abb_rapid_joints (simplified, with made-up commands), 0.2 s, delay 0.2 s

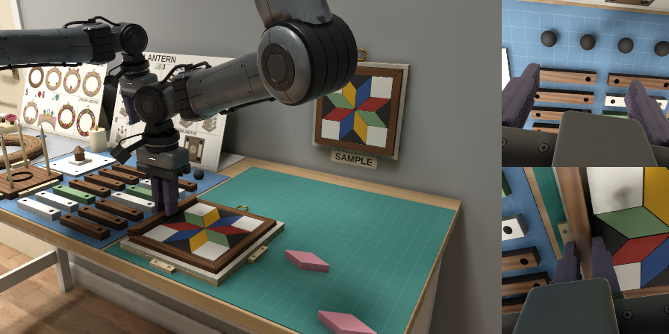R joints -3 28 -68 106 -34 -76 105, 120 -53 845, 0 0 -100, -1 -100 0, 16. L joints -22 7 -12 118 -4 -86 11, 326 186 940, 16 -1 -99, -11 -99 0, 94. Torso joints 788. Base. Camera -453 -603 1219, 80 49 -35, 52 -85 -1
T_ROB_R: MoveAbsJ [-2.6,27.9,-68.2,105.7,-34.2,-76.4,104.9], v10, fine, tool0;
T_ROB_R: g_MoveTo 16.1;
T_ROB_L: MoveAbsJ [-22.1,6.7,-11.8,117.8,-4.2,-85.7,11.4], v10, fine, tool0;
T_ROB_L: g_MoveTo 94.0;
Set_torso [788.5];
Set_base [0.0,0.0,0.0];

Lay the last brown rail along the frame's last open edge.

T_ROB_R: MoveAbsJ [-1.8,28.6,-69.0,105.7,-35.0,-75.6,106.5], v20, fine, tool0;
T_ROB_R: g_MoveTo 8.1;
T_ROB_L: MoveAbsJ [-22.1,6.6,-11.8,117.8,-4.2,-85.8,11.4], v10, fine, tool0;
